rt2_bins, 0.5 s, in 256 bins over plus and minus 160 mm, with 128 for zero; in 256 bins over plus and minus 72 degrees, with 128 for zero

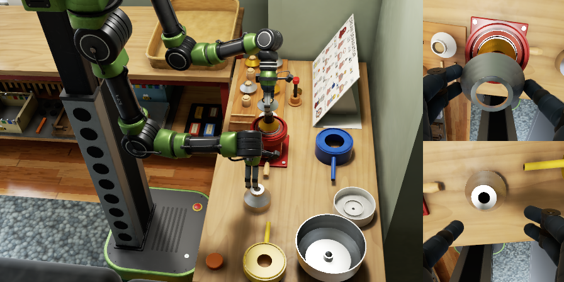R 474 -188 912, 0 0 -100, 0 -100 0, 71, tips 0 -45 145, 12 44 146, -12 44 146. L 500 87 986, -1 2 -100, 3 -100 -2, 70, tips 0 43 145, 12 -43 147, -12 -44 147. Base. Camera 614 -1252 2190, -17 68 -72, 98 16 -9

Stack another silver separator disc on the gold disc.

0 128 128 128 128 128 128 110 128 128 128 128 128 128 128 128 128 128 127 125 128 128 127 144 128 128 128 128 128 128 128 128 128 128 128 128
